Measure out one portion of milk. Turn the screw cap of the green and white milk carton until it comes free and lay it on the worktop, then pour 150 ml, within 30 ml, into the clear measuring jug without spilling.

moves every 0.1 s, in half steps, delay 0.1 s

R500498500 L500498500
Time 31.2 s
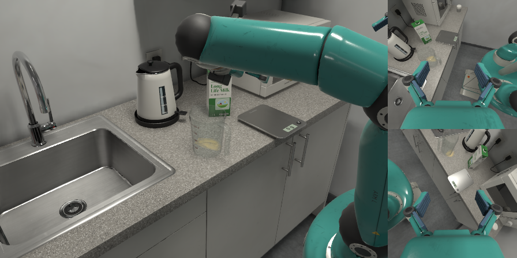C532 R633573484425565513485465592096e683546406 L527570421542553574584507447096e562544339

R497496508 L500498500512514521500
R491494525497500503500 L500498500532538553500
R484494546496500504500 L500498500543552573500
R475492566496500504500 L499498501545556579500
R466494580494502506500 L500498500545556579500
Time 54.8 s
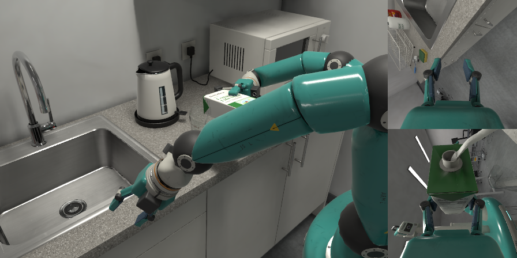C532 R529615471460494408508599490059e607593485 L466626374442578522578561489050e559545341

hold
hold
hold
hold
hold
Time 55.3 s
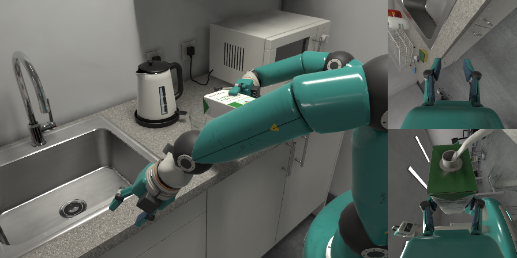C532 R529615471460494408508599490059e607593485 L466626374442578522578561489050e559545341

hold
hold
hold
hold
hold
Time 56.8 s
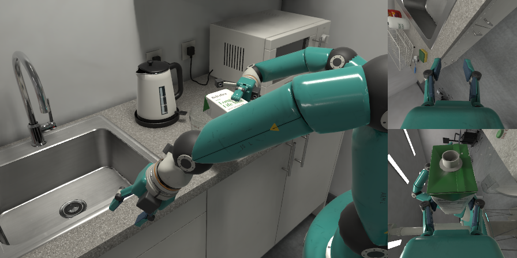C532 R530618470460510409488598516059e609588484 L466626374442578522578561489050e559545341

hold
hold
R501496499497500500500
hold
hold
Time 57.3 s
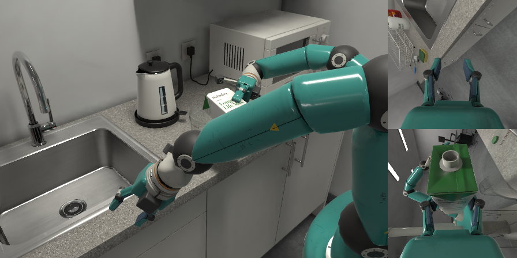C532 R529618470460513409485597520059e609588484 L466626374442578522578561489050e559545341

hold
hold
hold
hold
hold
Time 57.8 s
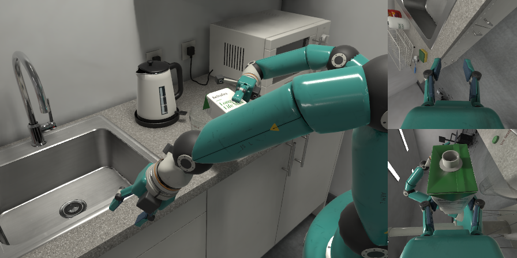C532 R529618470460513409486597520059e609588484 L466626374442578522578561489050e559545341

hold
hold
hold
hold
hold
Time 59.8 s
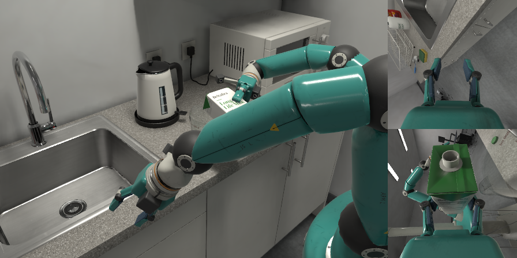C532 R531617474458517411484595526059e612585485 L466626374442578522578561489050e559545341

R543466570528512512500
R547466572531512512500
R548470573532512510500
R548474573531512512500
R545478573531514512500
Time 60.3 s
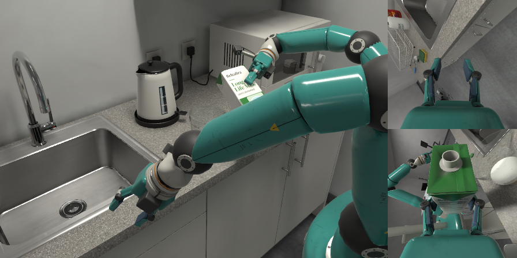C532 R542609494445537425479581555059e626576487 L466626374442578522578561489050e559545341

R543482573531514512500
R540484573531512512500
R531490573531512512500
R524494574531512512500
R518500574531512512500
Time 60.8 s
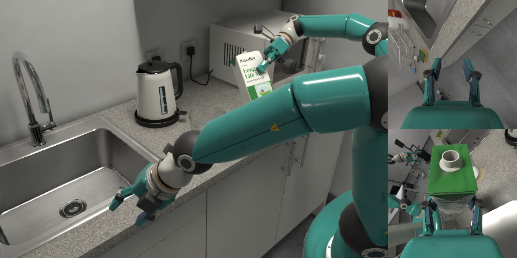C532 R552606515432550446479557580059e635573488 L466626374442578522578561489050e559545341

R510506574531514512500
R500512575531514512500
R489520575532512510500
R472532574534512512500
R456542573531514512500
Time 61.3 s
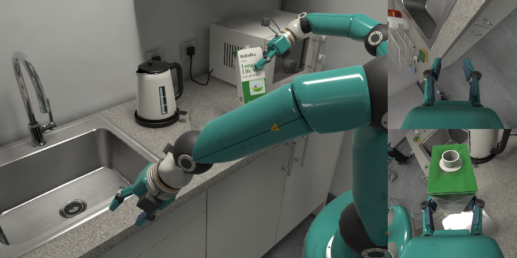C532 R552611536421555472484526595059e635577491 L466626374442578522578561489050e559545341

R444550565527512510500
R435558557524510510500
R431564544520508509500
R433566531514506506500
R449556516507504504500
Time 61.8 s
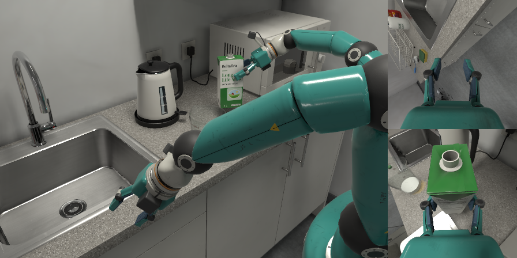C532 R536627552415552492492502600059e623595496 L466626374442578522578561489050e559545341

R467544506504502504537
R484522501
R496504499
hold
L501498499
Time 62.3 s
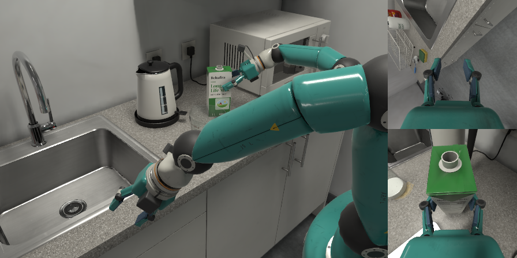C532 R529635554414550495493499600071e619602497 L466626374442578522578561489050e559545341

hold
hold
hold
hold
hold
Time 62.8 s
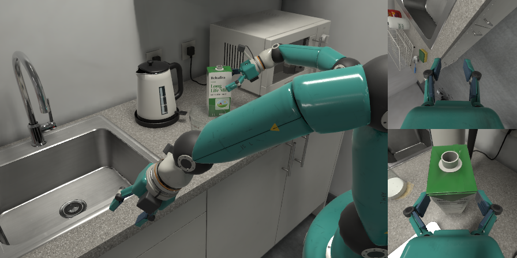C532 R529636554414550494493499600096e619602497 L466626374442578522578561489050e559545341

hold
R500498500
hold
hold
hold
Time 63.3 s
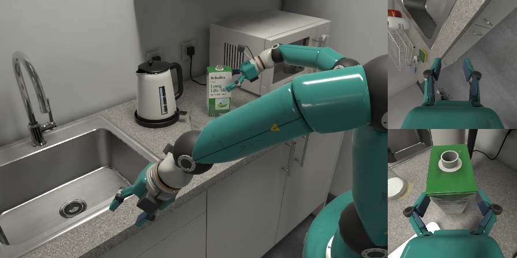C532 R529636554414550494493500600096e619602497 L466626374442578522578561489050e559545341

R516484499
R534470501
R552454502
R561448502
R564444503
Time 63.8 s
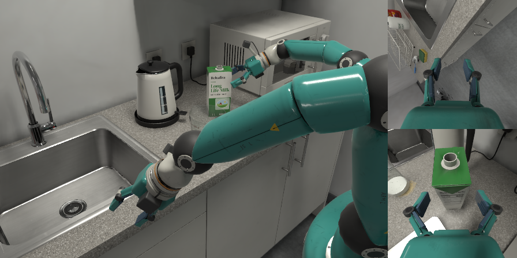C532 R538629554413550495493499600096e628591497 L466626374442578522578561489050e559545341

R565444501
R565444501
R564446503
R555452502
R542462501
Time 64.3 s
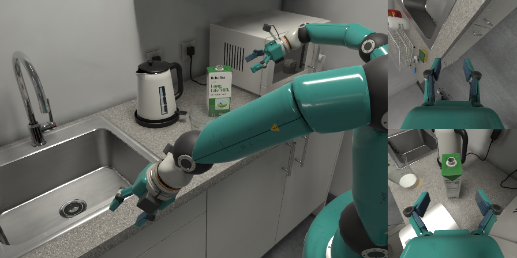C532 R555614555413550495494499600096e639580494 L466626374442578522578561489050e559545341

R524478499
R508490500
hold
hold
hold
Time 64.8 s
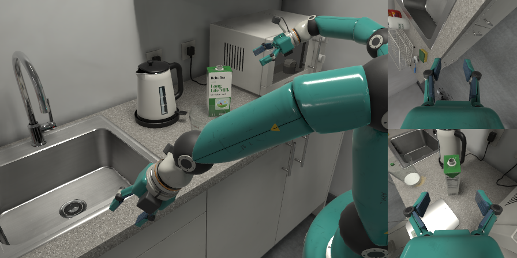C532 R559611556414550494493499600096e641579494 L466626374442578522578561489050e559545341

hold
hold
hold
hold
hold
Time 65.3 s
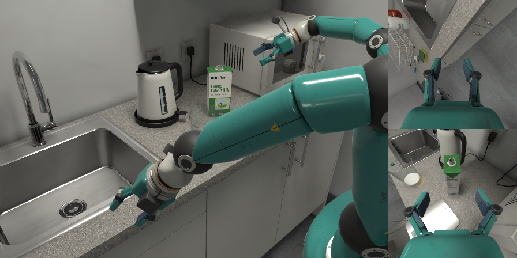C532 R559611556414550494493499600096e641579494 L466626374442578522578561489050e559545341

hold
hold
hold
hold
hold
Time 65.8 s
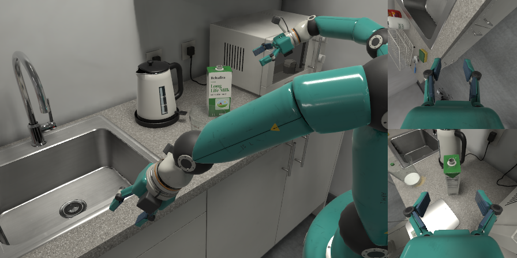C532 R559611556414550494493499600096e641579494 L466626374442578522578561489050e559545341

hold
hold
hold
hold
hold
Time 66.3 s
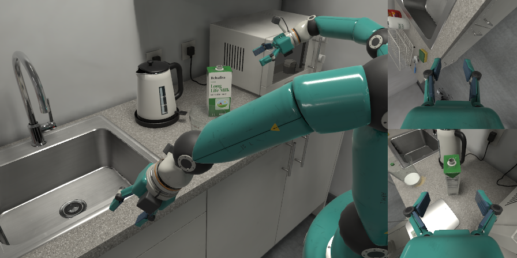C532 R559611556414550494493499600096e641579494 L466626374442578522578561489050e559545341

done
